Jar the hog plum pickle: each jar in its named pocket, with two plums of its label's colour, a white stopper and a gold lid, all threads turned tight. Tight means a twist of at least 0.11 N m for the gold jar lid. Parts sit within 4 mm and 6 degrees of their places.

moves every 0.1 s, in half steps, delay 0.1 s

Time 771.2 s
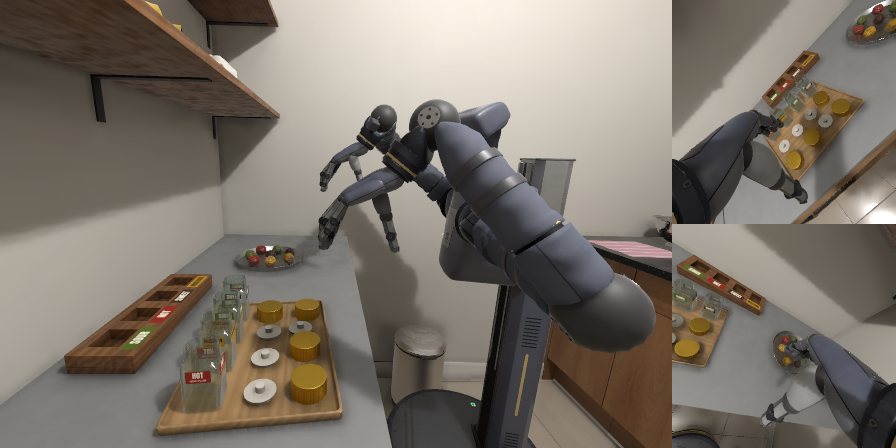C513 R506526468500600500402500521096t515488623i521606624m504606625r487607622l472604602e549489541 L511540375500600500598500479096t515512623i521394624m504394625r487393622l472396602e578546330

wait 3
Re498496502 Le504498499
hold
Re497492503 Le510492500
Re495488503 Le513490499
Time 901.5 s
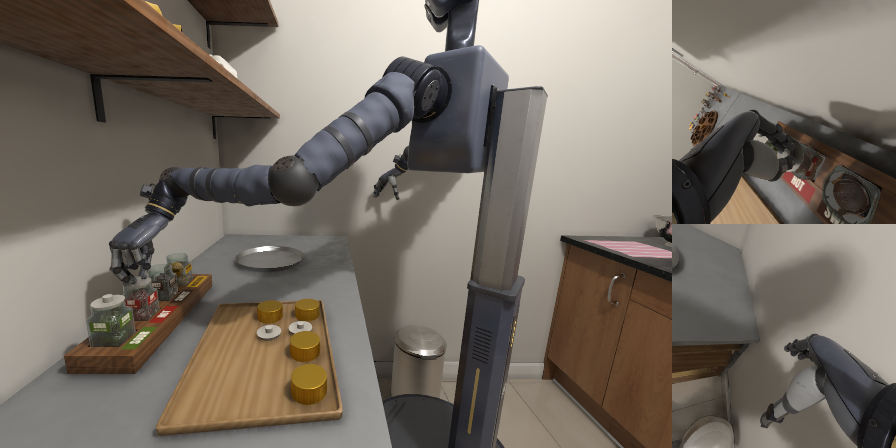C513 R560547595500600500423500564096t515488623i521606624m504606625r487607622l472604602e654467580 L393569403500600500552500586006t515466624i524446625m506442625r490457556l478458551e480515392

Lt500502500i500498500m500498500
L500500500t500503500i500497500m500497500
L502494500t500504500i500495500m500496500
L506472499t500510500i500487500m500491500r500501502l500502504
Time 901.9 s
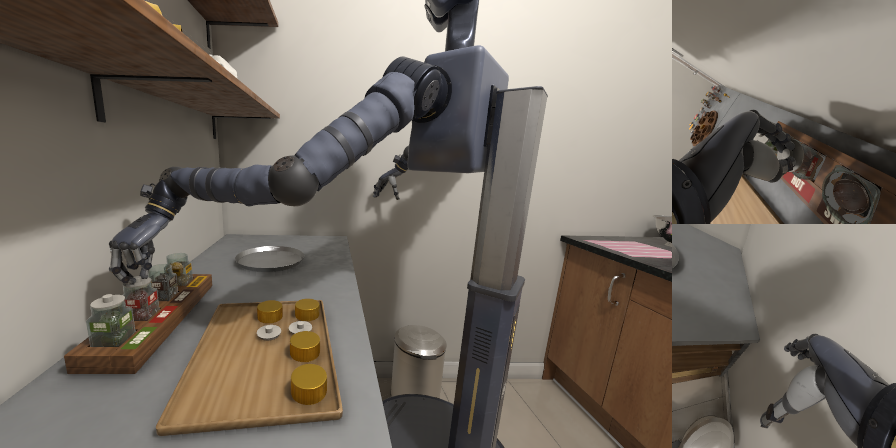C513 R560547595500600500423500564096t515488623i521606624m504606625r487607622l472604602e654467580 L393569403500600500552500586012t515468624i524443625m506439625r490457556l478458551e480515392

L519452498t500506500m500493500r500502506l500501503
L550458495500504500500i499492500r500501504l501502506e527488442
L584476492500506500500r500501503l501500503e548490422
L601498489500508500500r500500502l500500503e560494421
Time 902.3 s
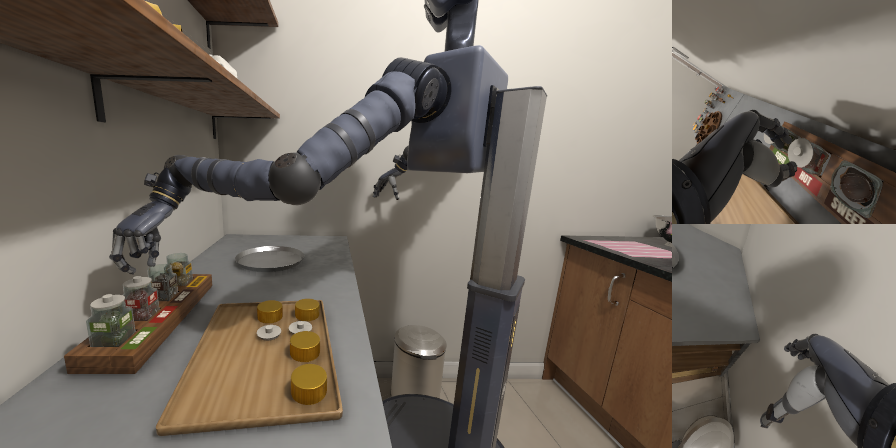C513 R560547596500600500423500564096t515488623i521606624m504606625r487607622l472604602e654467580 L400561403500600500553500585028t515475624i524432625m506431626r490459561l478460556e486513381

L603512490500508498500l500500502e562496430
L602524491500506498500r500500502e565496438
L600530493500506498500r500500502
L598534491500506498500r500500502l501500501
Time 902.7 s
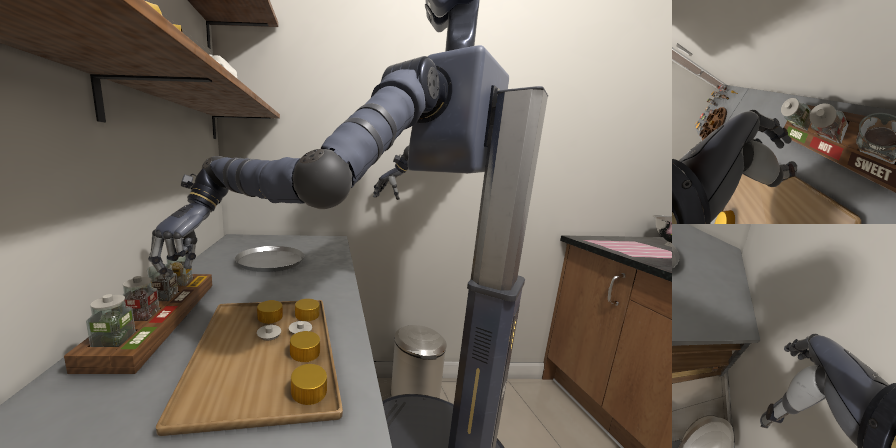C513 R561547595500600500423500564096t515488623i521606624m504606625r487607622l472604602e654467580 L419563401499600500557500582028t515475624i524432625m506431626r490459563l478460558e496512370

L596536490500508500500r500500502
L596540492500508500500l500500501
L596544492500506498500
L592546491500506498500r500501501e565496473
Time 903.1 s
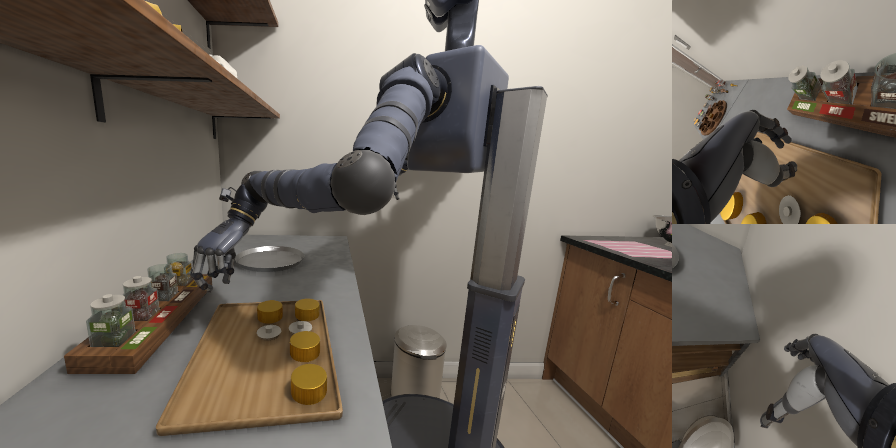C513 R561547595500600500423500564096t515488623i521606624m504606625r487607622l472604602e654467580 L443572399499600500562500578028t515475624i524432625m506431626r490459565l479460559e516513359

L586548492500506500500e560494476
L573548493500506500500
L560546495
L542542497
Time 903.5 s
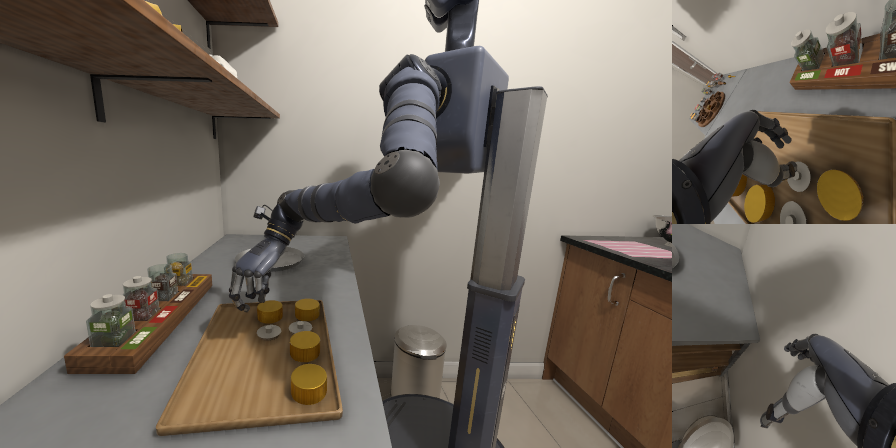C513 R560547595500600500423500564096t515488623i521606624m504606625r487607622l472604602e654468580 L460582397500600500565500576028t515475624i524432625m506431626r490460566l478460559e528513356

L525536499
L510522500
hold
hold
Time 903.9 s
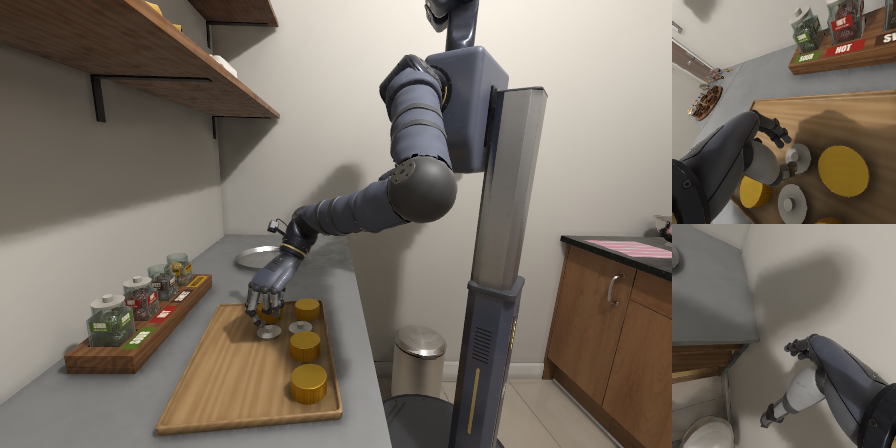C513 R560547595500600500423500564096t515488623i521606624m504606625r487607622l472604602e654468580 L465588397500600500565500576028t515475624i524432625m506431626r490460566l478460559e530514357

hold
L500506500
L500512500
L500510500
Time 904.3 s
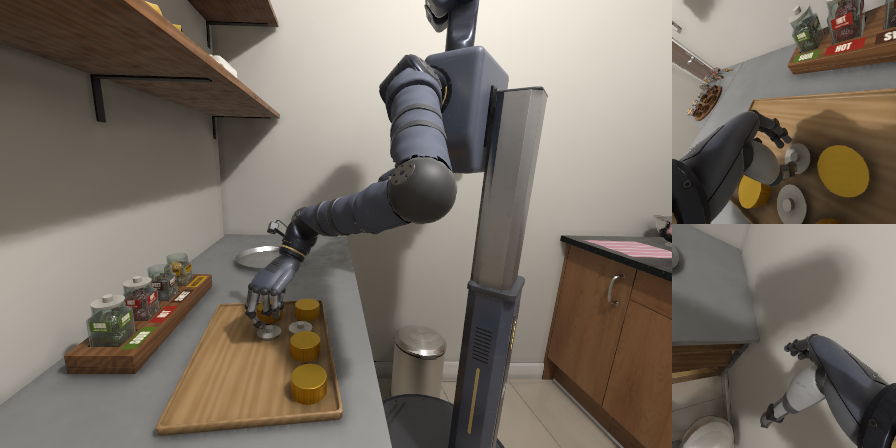C513 R561547595500600500423500564096t515488623i521606624m504606625r487607622l472604602e654468580 L465590397500600500565500576028t515475624i524432625m506431626r490460566l478460559e531515357

hold
hold
hold
L500512500498502500500t500495500i500505500m500506500e494500501
L502522500
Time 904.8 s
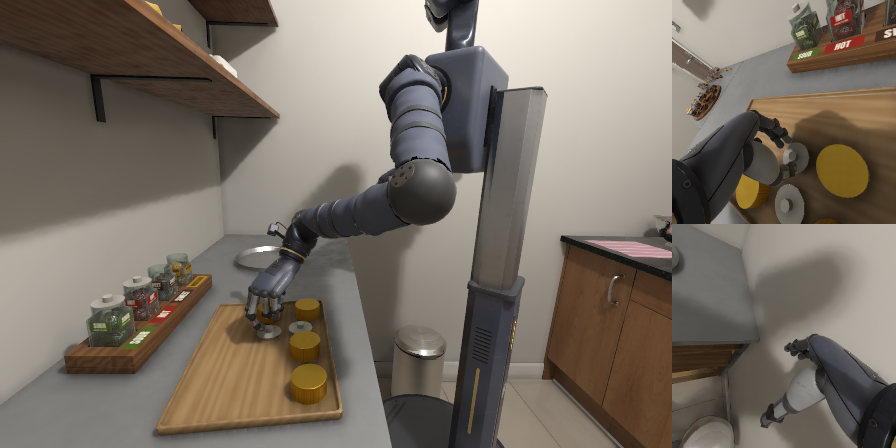C513 R560547595500600500423500564096t515488623i521606624m504606625r487607622l472604602e654467580 L465590397500600500565500576028t515475624i524432625m506431626r490460566l478460559e530515357

L500520500t500495500i500505500
L500514500t500496500i500505500m500506500
Lt500496500i500505500m500506500
Lt500496500i500505500m500506500
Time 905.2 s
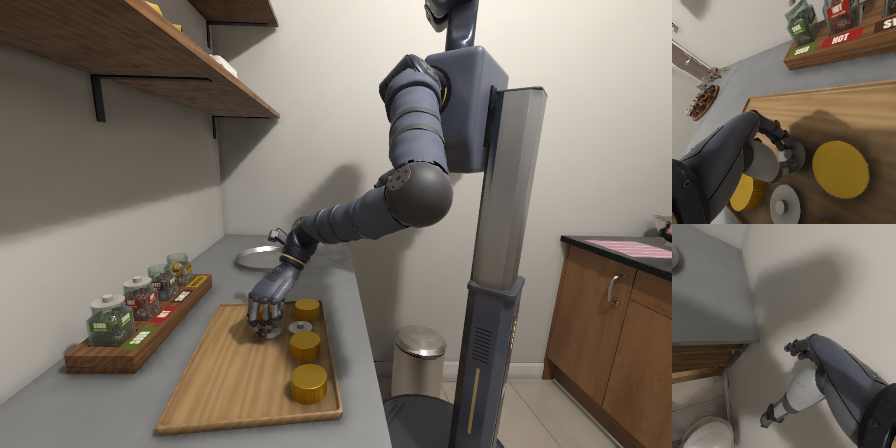C513 R560547595500600500423500564096t515488623i521606624m504606625r487607622l472604602e654467580 L465594397500600499566500575017t515470624i524437625m506438626r490460566l478460559e530516358

Lt500496500i500506500m500506500
Lt500500499i500505500m500501500
Li500506500m500500499
Lt501493498i499502499m500503498
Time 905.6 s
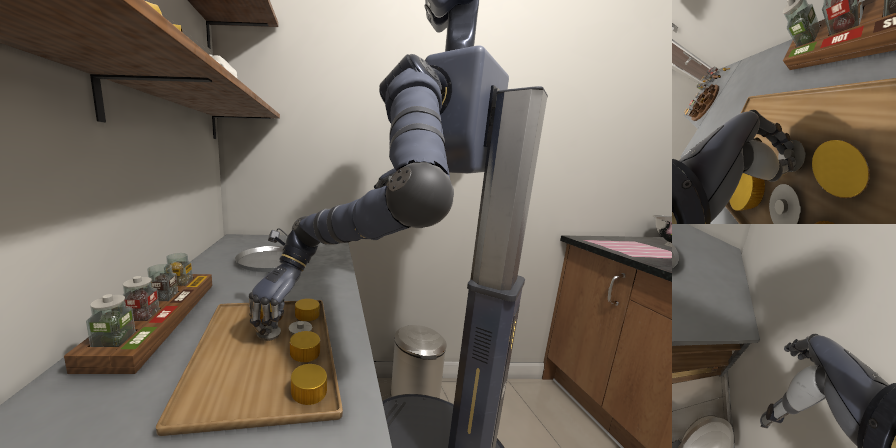C513 R561547595500600500423500564096t515488623i521606624m504606625r487607622l472604602e654467580 L465594397500600500566500575010t515468625i524443626m507443626r490460566l478460559e530517358

L500498500t501486497i499503498m499506497r500500497l501500498
L500480500t502484497m499507498
L496456501t501488497i499504498m499506498r500500497l501499497
L480436508t501490497i499505498r500500497e478480489
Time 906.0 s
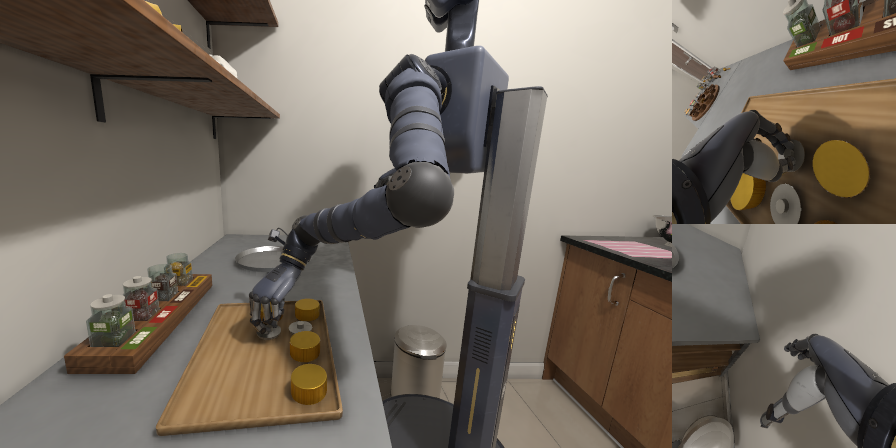C513 R560547595500600500423500564096t515488623i521606624m504606625r487607622l472604602e654467580 L465591397500600500566500575007t515466624i524443626m506443626r490460564l479460557e530515357

L460428516t500491497i499506498r500500497l500500498e460484495
L438432523r500500497l500500498e445494509
L422444530e434504520
L413454532t500490497r500499497l500499498e426508529
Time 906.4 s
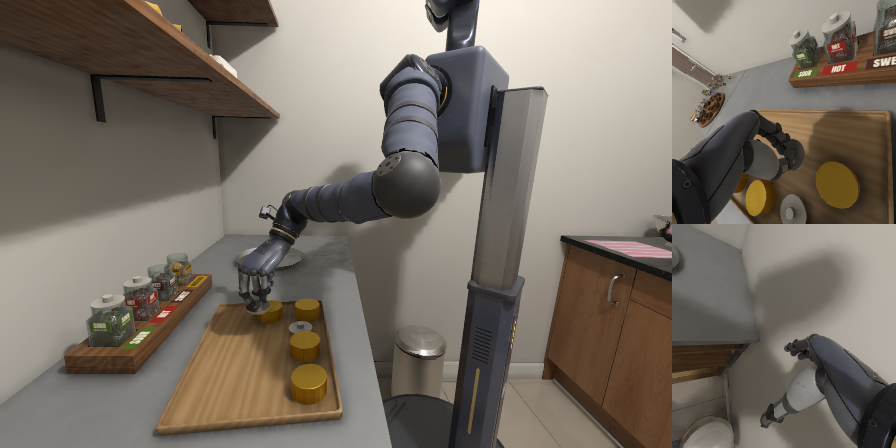C513 R561547595500600500423500564096t515488623i521606624m504606625r487607622l472604602e654467580 L455577401500600500566500575007t515466624i524444625m506444626r490460560l479460555e519513358

L411458534e425508535
L410462536e426508541
L410466536i499504498r500499498l500499498e429508546
L408470535e432508551
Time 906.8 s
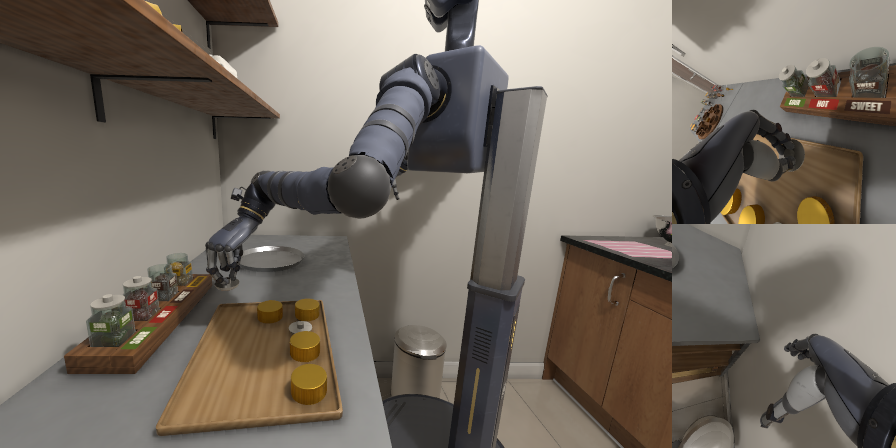C513 R560547595500600500423500564096t515488623i521606624m504606625r487607622l472604602e654467580 L436568408500600499566500575007t515466624i524444625m506444626r490459558l478459553e503515367

L406472535e434506557
L406478537t500489497m500507497r499499499l500500499e437506562
L406482537t500488496i499505498m500507496
L406484537t500486495i498506498m500508496r500498499
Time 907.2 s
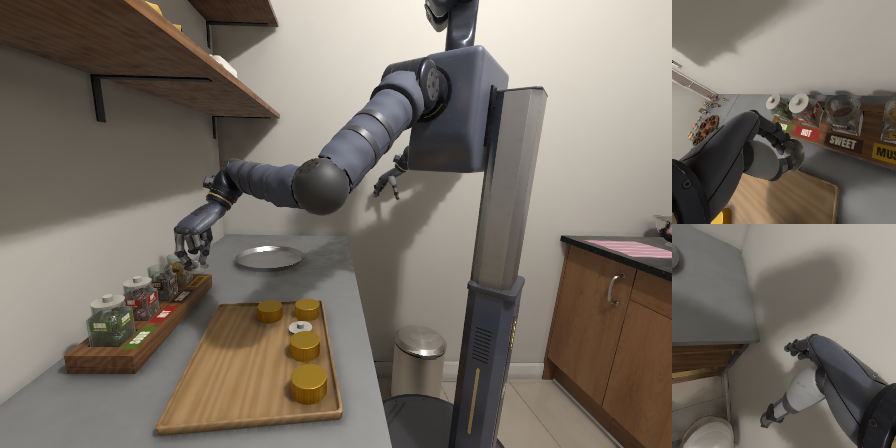C513 R560547595500600500423500564096t515488623i521606624m504606625r487607622l472604602e654467580 L416563416501600499566500575007t515466624i524444625m506444626r490458556l478458551e489516381

L408488537502500502500
L419498534
L432508528
L455520519
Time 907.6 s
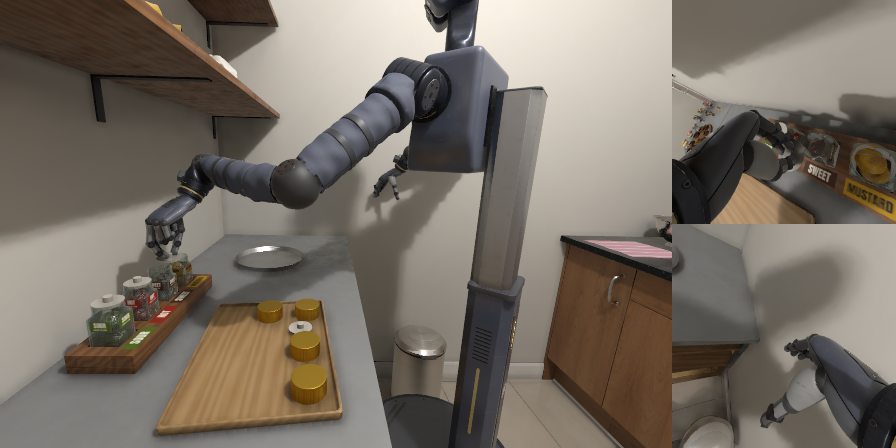C513 R560547595500600500423500564096t515488623i521606624m504606625r487607622l472604602e654467580 L397561423501600500566500575007t515466624i523444625m506444625r490457556l478458551e479516397

L473526511
L489518504
L498506500
hold
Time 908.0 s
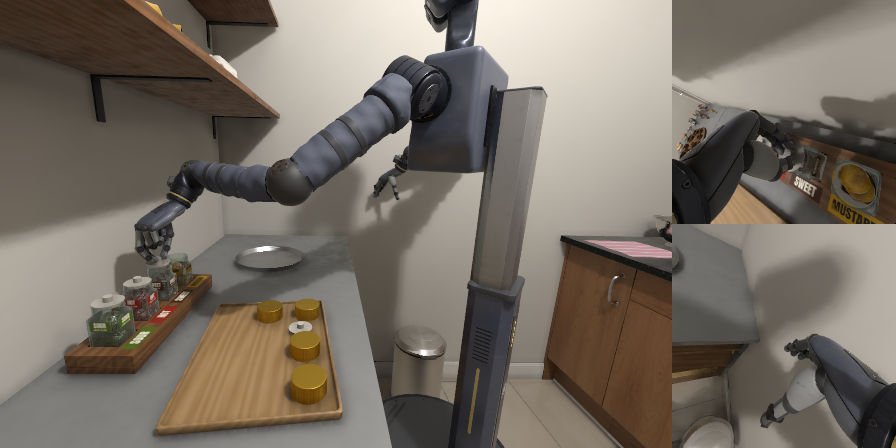C513 R560547595500600500423500564096t515488623i521606624m504606625r487607622l472604602e654467580 L392565426500600500566500575007t515466624i523444625m506444625r490457556l478458551e477517401

hold
L502510500
L504518501
L503518503
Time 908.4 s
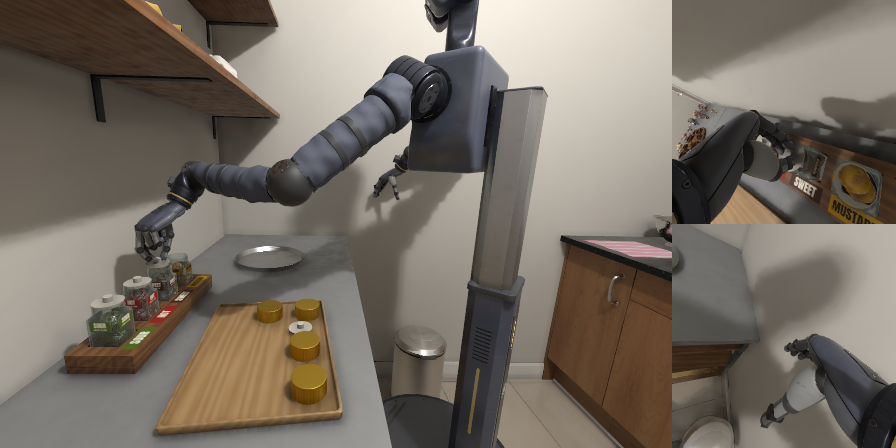C513 R560547595500600500423500564096t515488623i521606624m504606625r487607622l472604602e654467580 L392566425500600500566500575007t515466624i523444625m506444625r490457556l478458551e478517401

L500510500
L500504500
hold
hold
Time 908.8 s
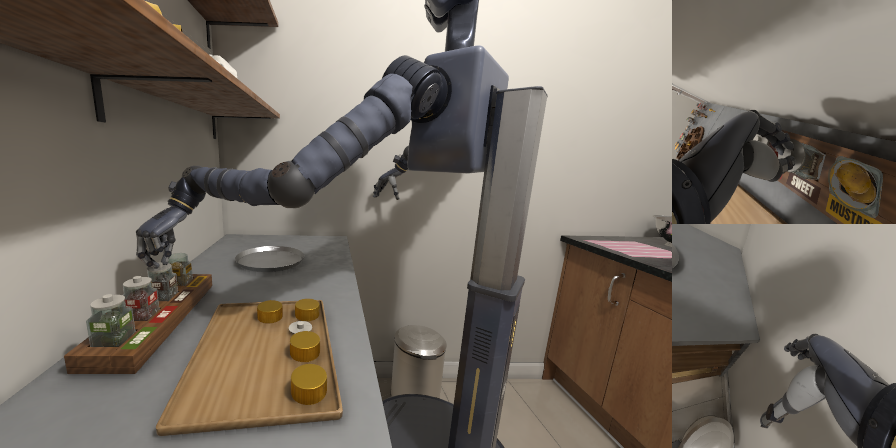C513 R560547595500600500423500564096t515488623i521606624m504606625r487607622l472604602e654467580 L392569425500600500566500575007t515466624i523444625m506444625r490457556l478458551e478518401

hold
L500502500t499493498i500503499m500505498
Lt500499500i500501500m500501500
Lt500501500i500498500m500498500
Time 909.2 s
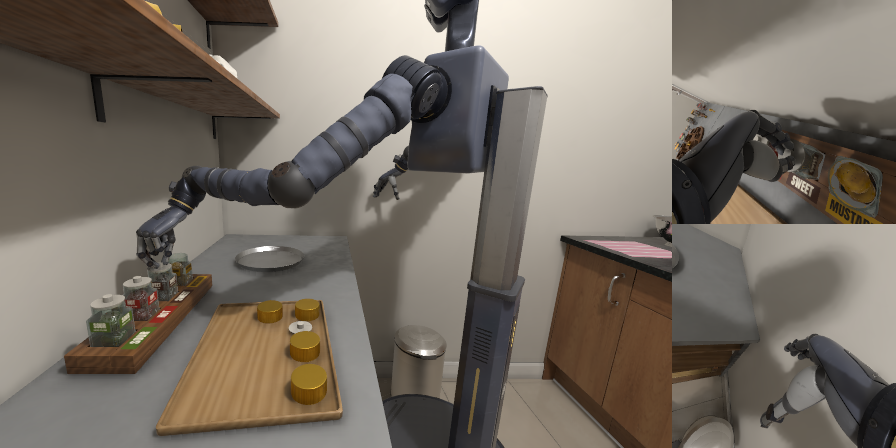C513 R560547595500600500423500564096t515488623i521606624m504606625r487607622l472604602e654467580 L392569425500600500566500575008t515467624i524444625m506444625r490457556l478458551e478518401

L500500500t500502500i500497500m500497500
L500498500t500504500i500496500m500496500
L502494498t500508500i500491500m500490500r500501502l500501501
L513476497i500491500m500490500r500504504l501503503
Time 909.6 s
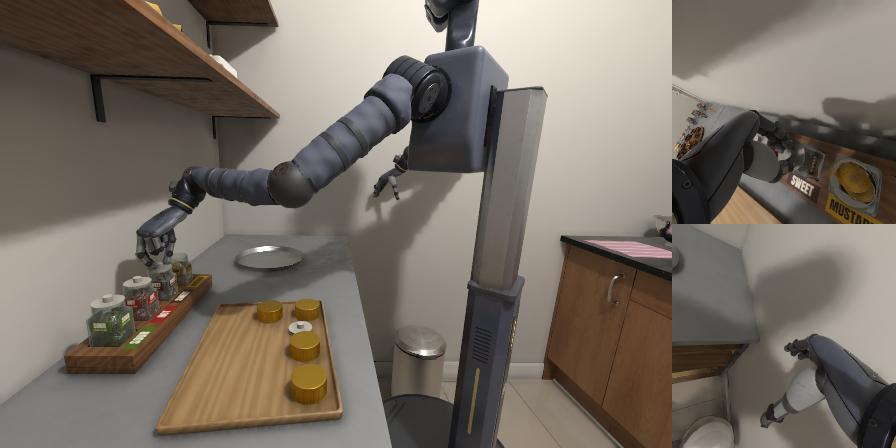C513 R560547595500600500423500564096t515488623i521606624m504606625r487607622l472604602e654467580 L393568426500600500566500575017t515471625i524439625m506439626r490457556l478458551e478518401

L530460492t500504500m500493500r500501505l500501504
L561466483r500501503l501501503e526496436
L591482475r499499505l500499504e542498419
L605498470l501501504
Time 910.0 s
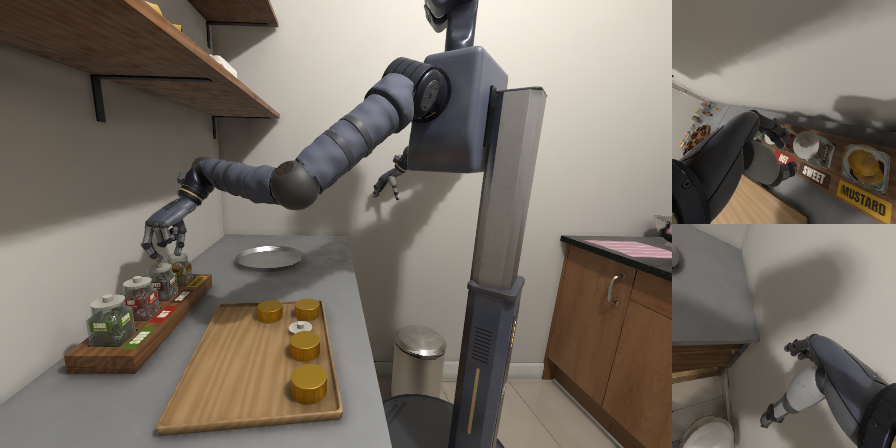C513 R560547595500600500423500564096t515488623i521606624m504606625r487607622l472604602e654467580 L405562422499600500566501575028t515475624i524432625m506432626r490459561l478460555e484517389

L607506470l501501504
L606514472r500500502
L606516472
L604520472r500501501l500500501e563490438
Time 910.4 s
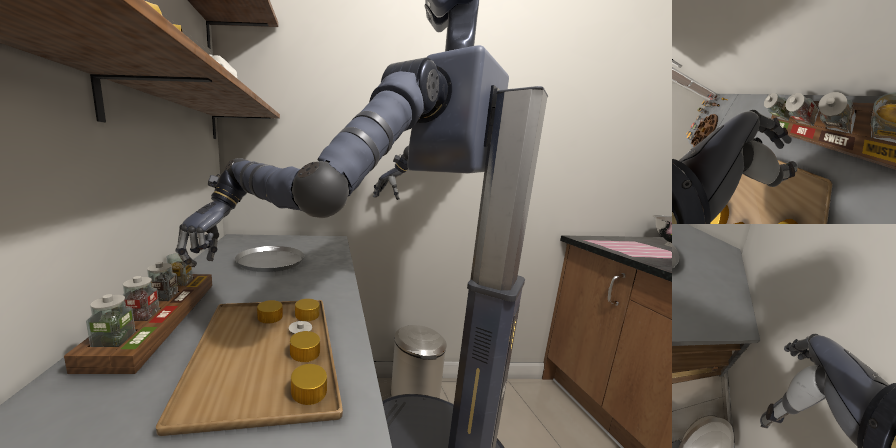C513 R560547595500600500423500564096t515488623i521606624m504606625r487607622l472604602e654467580 L428564416499600500566501575028t515475625i524432625m506432626r490459565l479461559e497517373

L604522472r500501501e563488444
L604526472e566488451
L604528472e571490456
L602532471e572490460
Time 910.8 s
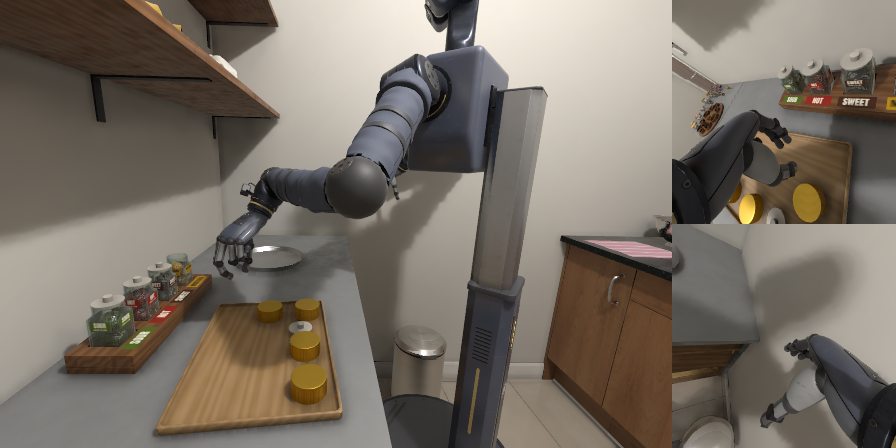C513 R560547595500600500423500564096t515488623i521606624m504606625r487607622l472604602e654467580 L450569410499600500566500575028t515475625i524432625m506432626r490460566l479461560e512514362

L600534473e573488465
L598540474e572486471
L593544475e569486476
L580546479e559490484
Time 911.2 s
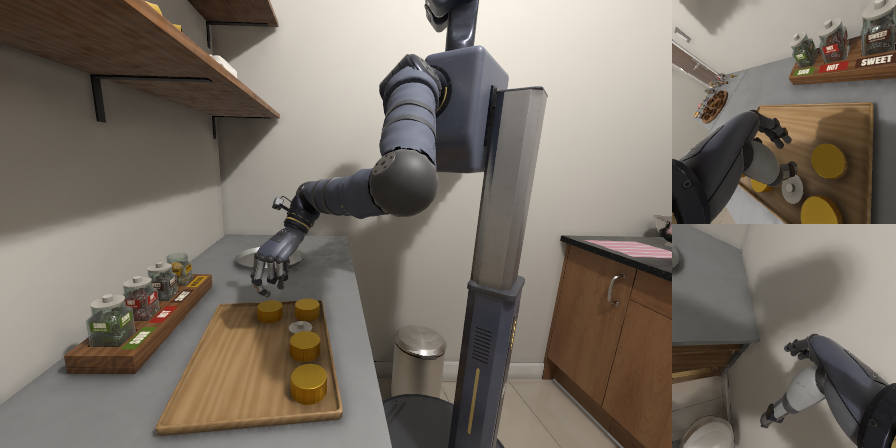C513 R560547595500600500423500564096t515488623i521606624m504606625r487607622l472604602e654467580 L471578404500600500566500575028t515475625i524432625m506432626r490460566l479461560e527511355

L565546483e547496492
L543546489e531504501
L524540493
L509524498
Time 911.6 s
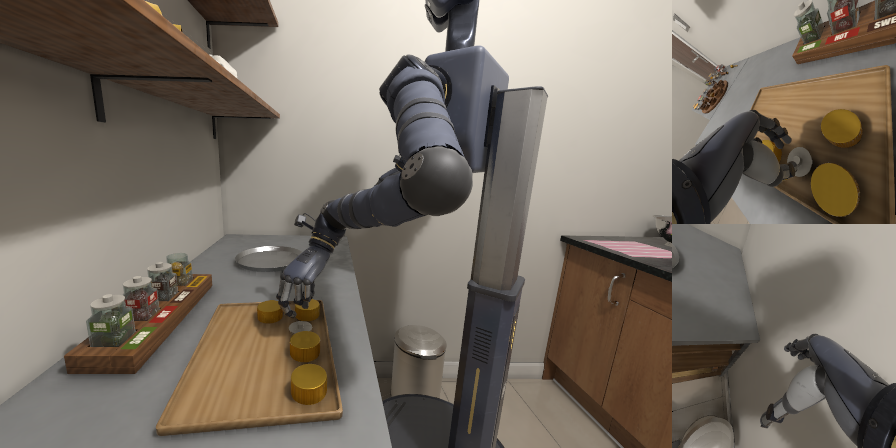C513 R561547595500600500423500564096t515488623i521606624m504606625r487607622l472604602e654467580 L481586402500600500566500575028t515475625i524432625m506432626r490460566l479461560e534511354

hold
hold
L500500498
hold
L500506500
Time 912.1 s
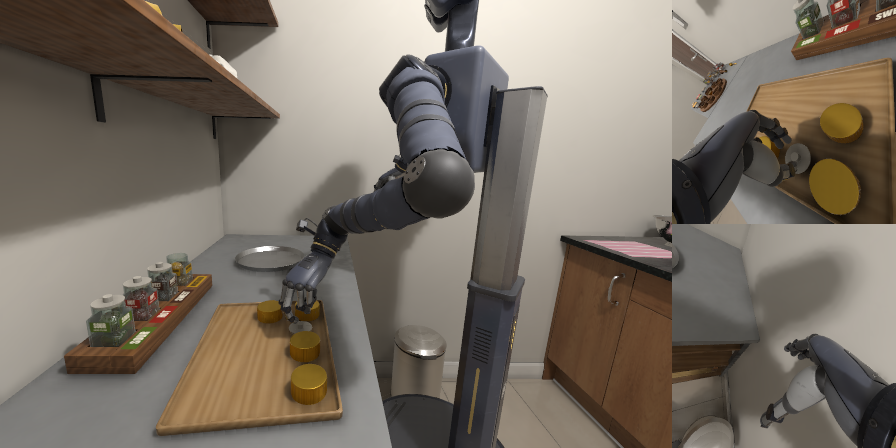C513 R560547595500600500423500564096t515488623i521606624m504606625r487607622l472604602e654467580 L482588402500600500566500575028t515475625i524432625m506432626r490460566l479461560e535512354

L500512500
L500510500
hold
L500500500
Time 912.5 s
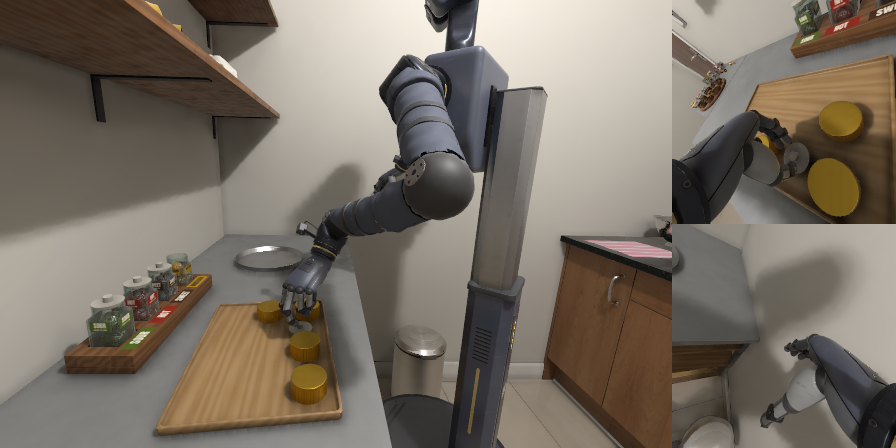C513 R560547595500600500423500564096t515488623i521606624m504606625r487607622l472604602e654467580 L482590402500600500566500575028t515475625i524432625m506432626r490460566l479461560e536513355

hold
L500502500t500495500i500503500m500505500
L500512500t500494500i500504500
L500522500i500504500m500506500
L500522500t500495500i500504500m500506500
L500514500t500495500i500504500m500506500
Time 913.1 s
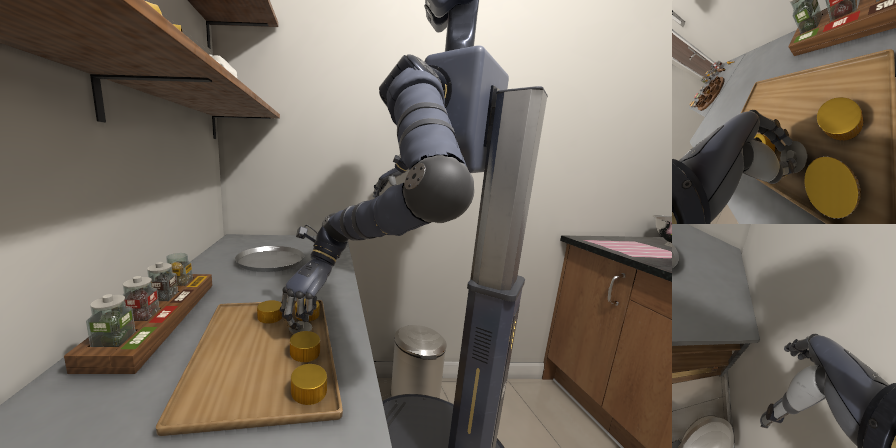C513 R560547595500600500423500564096t515488623i521606624m504606625r487607622l472604602e654467580 L482594402500600500566500575017t515469625i524436625m506438626r490460566l479461560e536515356

Li500504500m500506500
Lt500495500i500504500m500506500
Lt500499499i500504500m500501499
Li500505500
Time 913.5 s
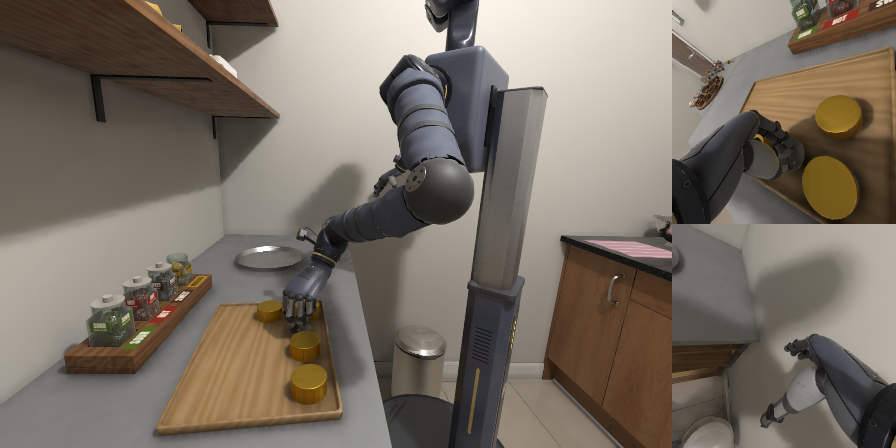C513 R561547595500600500423500564096t515488623i521606624m504606625r487607622l472604602e654467580 L482594402500600500566500575010t515467625i524441625m506443626r490460566l479461560e536515356

Lt500500499i500505500
Lt500495499i500500499m500503499
L500498500t501489497i499502498m500506498r500500498l500500498
L500478500t501484496i499503498m500507498r500500497l501500497e493488492
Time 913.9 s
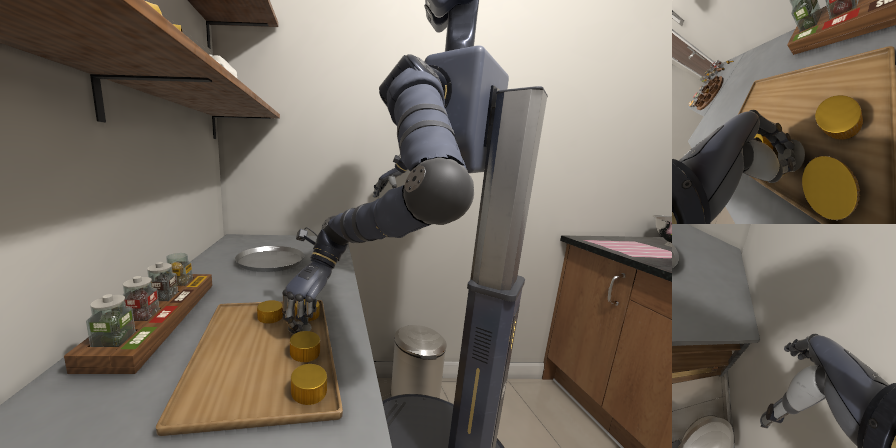C513 R560547595500600500423500564096t515488623i521606624m504606625r487607622l472604602e654467580 L482594402500600500566500575009t515466624i524442625m506443625r490460566l479461560e536515356

L498454502t501489497m500506498e489478485
L487432505500502500500r500500497l501499497e481474484
L472422514500504500500r500500497e472478488
L449430526500506500500i498505498l501500498e453494502
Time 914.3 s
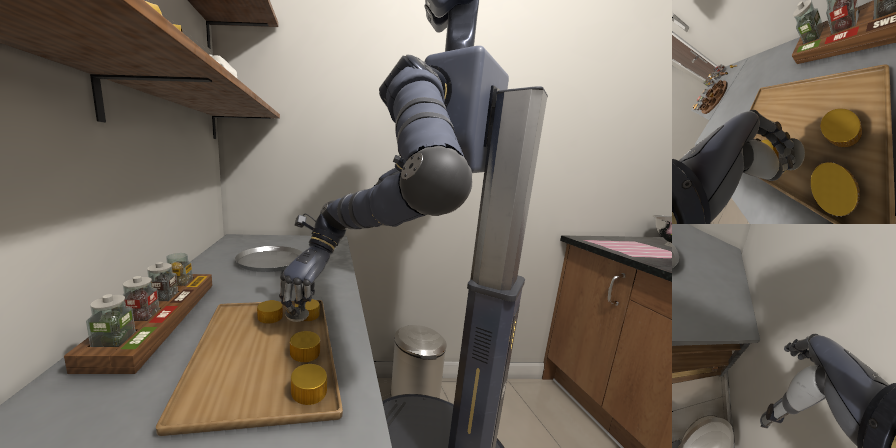C513 R561547595500600500423500564096t515488623i521606624m504606625r487607622l472604602e654467580 L479581403500600500567500574007t516465624i524442625m506443626r490460562l479460556e532510353

L428444538500508500500t500489497m500507497r500500497l500500498e435510517
L415456543500508498500t500488496i498506498l500500498e427518527
L411462544500508500500i499506498r500499497l500500498e425518535
L410470546500508500500m499507496l500499498e426518539
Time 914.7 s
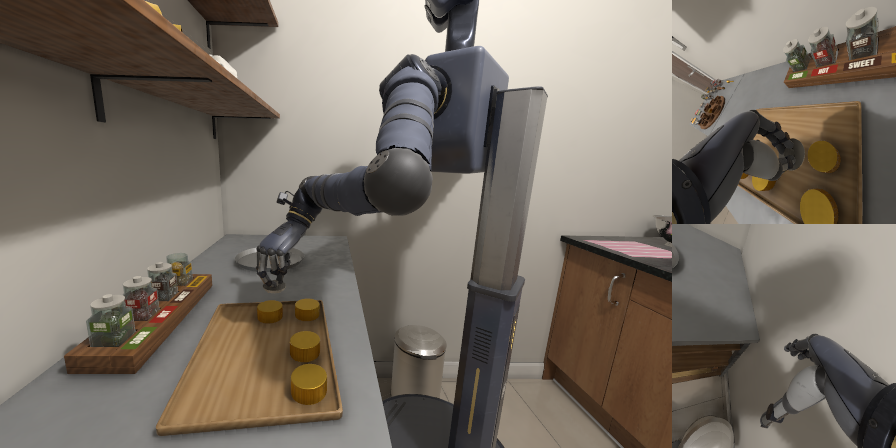C513 R560547595500600500423500564096t515488623i521606624m504606625r487607622l472604602e654467580 L462571412500600500571500570008t516465624i523442625m507443626r490460559l479460553e517513358

L410472546500508500500m499508496r500499498e427518544
L410474546500508500500t501487496r500499498e431516546
L410478548500508500500r500499499l500499499e436514552
L408482548500508500500t500486495r500499499e439512554
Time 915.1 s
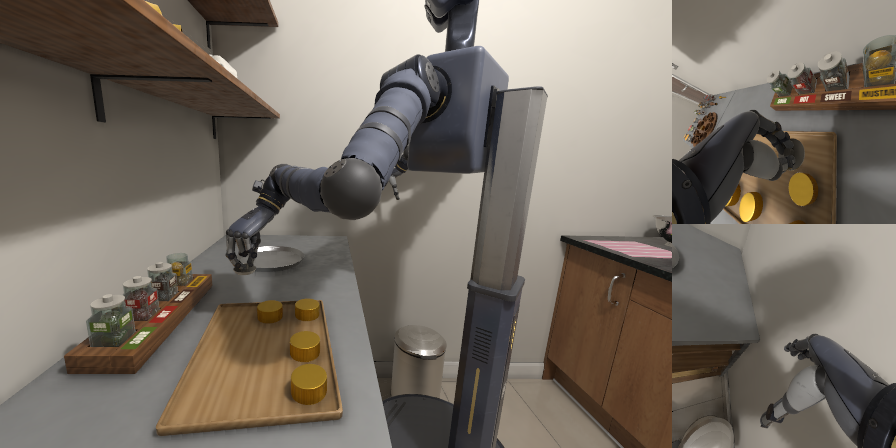C513 R560547595500600500423500564096t515488623i521606624m504606625r487607622l472604602e654467580 L442565422501600500575500566007t516465624i524442625m506443625r490458557l478459552e502516369

L408482548502508502500r500498499l500499499
L408484548502508502500
L408486548500508500500
L408488548500508500500
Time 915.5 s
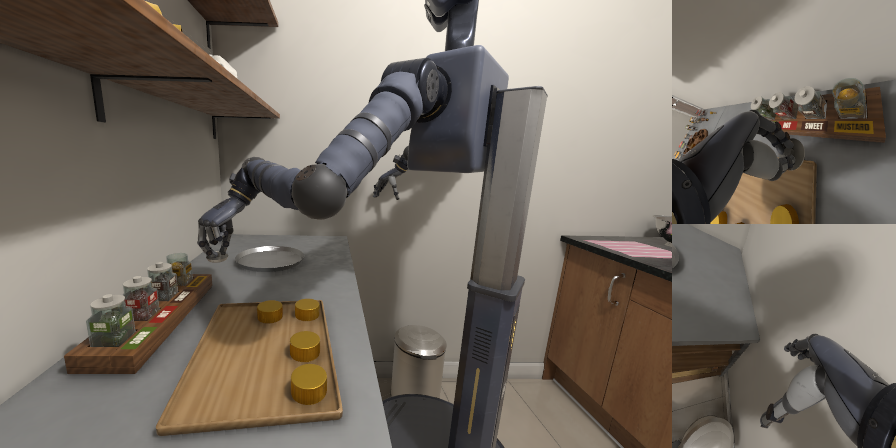C513 R560547595500600500423500564096t515488623i521606624m504606625r487607622l472604602e654467580 L425562431501600500578500562007t516465624i524442625m506443625r490457556l478458551e493518379

L407492549502508502500
L408496548502508502500
L412500546502508502500
L422504540
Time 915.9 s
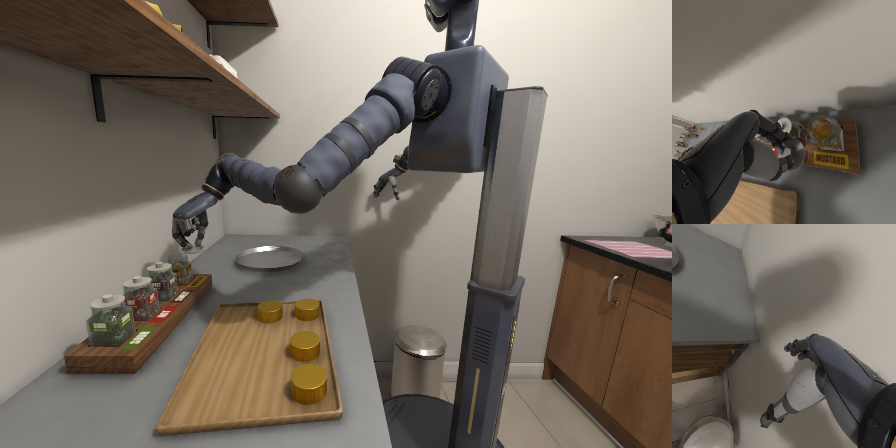C513 R560547595500600500423500564096t515488623i521606624m504606625r487607622l472604602e654467580 L403561442501600500582499557007t516465624i524442625m506443625r490457556l478458551e480519399

L435512535500502502500
L454522525
L474528515
L491520504
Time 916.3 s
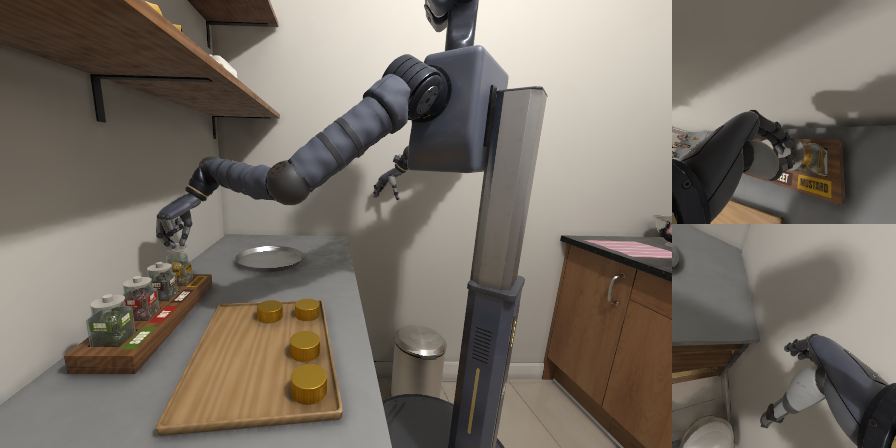C513 R560547595500600500423500564096t515488623i521606624m504606625r487607622l472604602e654467580 L392565448501600500583500556007t516465624i524442625m506443625r490457556l478458551e476518411

L498506500
hold
hold
L502512498
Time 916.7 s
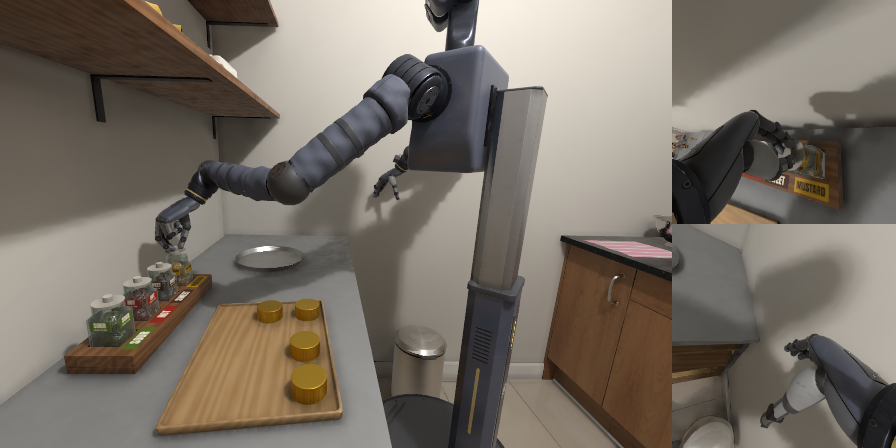C513 R560547595500600500423500564096t515488623i521606624m504606625r487607622l472604602e654467580 L392565448500600500583500556007t516465624i524442625m506443625r490457556l478458551e476518411

L504520499e502502492
L504518499t500487496m500509496e501502494
L500508498
L500504500
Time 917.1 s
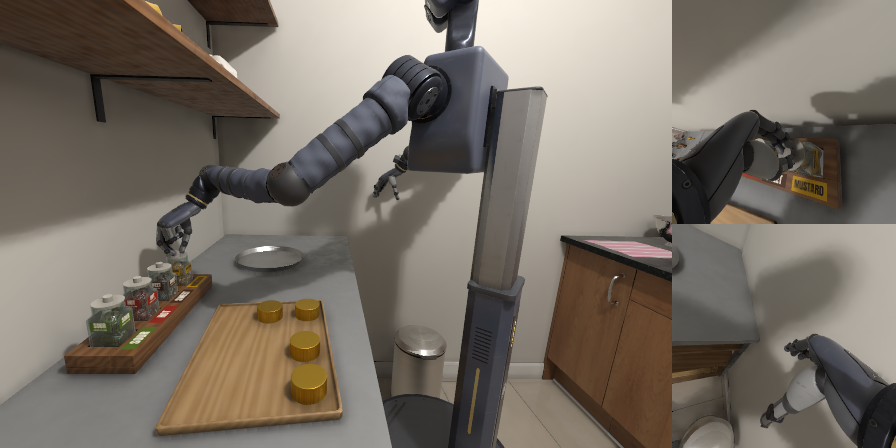C513 R560547595500600500423500564096t515488623i521606624m504606625r487607622l472604602e654468580 L392569448500600500583500556007t516465624i524442625m506443625r490457556l478458551e476518410

L500502500
hold
hold
L500502500t500493498i499503499m500504498
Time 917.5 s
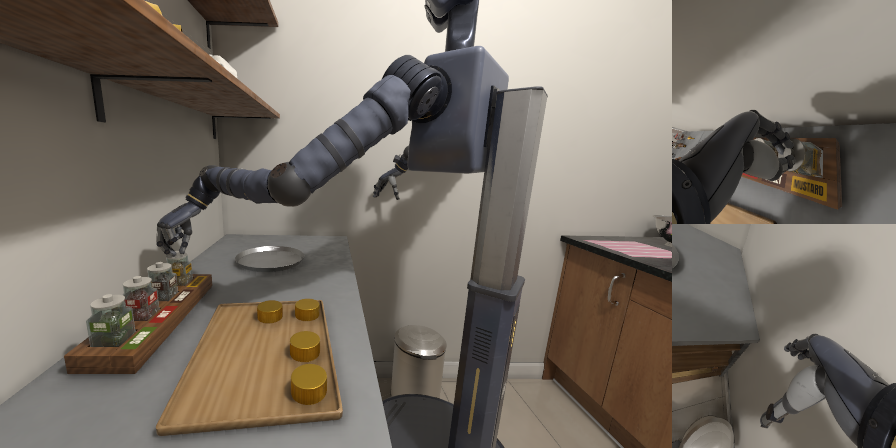C513 R560547595500600500423500564096t515488623i521606624m504606625r487607622l472604602e654468580 L392569448500600500583500556007t516465624i524442625m507443625r490457556l478458551e476518410

Lt500499500i500500501m500501500
Lt500502500i500498500m500498500
Lt500503500i500497500m500497500
L500500500t500504500i500496500m500496500
